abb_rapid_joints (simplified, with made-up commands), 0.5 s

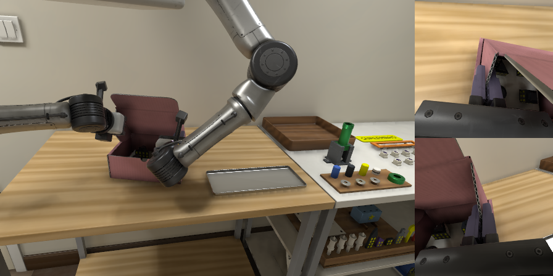R joints -47 12 -46 90 -110 -105 130, -7 -195 933, 69 -72 -2, -72 -69 0, 2. L joints 15 23 -108 115 -46 -65 74, 135 -63 944, 58 -60 -55, -72 -70 0, 2. Torso joints 647. Base. Camera -543 204 1239, 66 -63 -41, -67 -74 5
T_ROB_R: MoveAbsJ [-47.4,12.3,-46.1,89.5,-109.9,-104.6,130.4], v10, fine, tool0;
T_ROB_R: g_MoveTo 2.4;
T_ROB_L: MoveAbsJ [14.8,22.8,-107.8,114.9,-45.6,-65.2,73.8], v10, fine, tool0;
T_ROB_L: g_MoveTo 2.4;
Set_torso [647.4];
Set_base [0.0,0.0,0.0];

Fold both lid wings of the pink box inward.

T_ROB_R: MoveAbsJ [-47.5,12.1,-45.9,89.4,-110.0,-104.4,130.4], v10, fine, tool0;
T_ROB_R: g_MoveTo 0.4;
T_ROB_L: MoveAbsJ [14.9,22.8,-107.8,114.9,-45.1,-65.4,73.3], v10, fine, tool0;
T_ROB_L: g_MoveTo 15.3;
Set_base [-0.2,-0.1,0.0];
